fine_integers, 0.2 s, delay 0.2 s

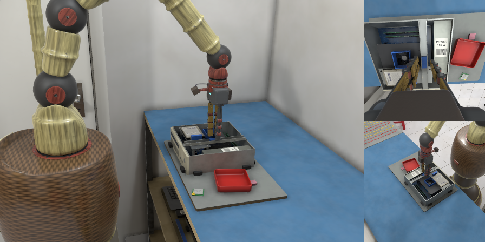R 559 50 119, 0 0 -100, 4 -100 0, 33. Camera 184 -1145 686, 19 90 -39, 98 -20 1
55948,5033,11909,31403,673,29,3343

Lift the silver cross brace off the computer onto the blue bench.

55882,5054,10360,31393,672,14,1144
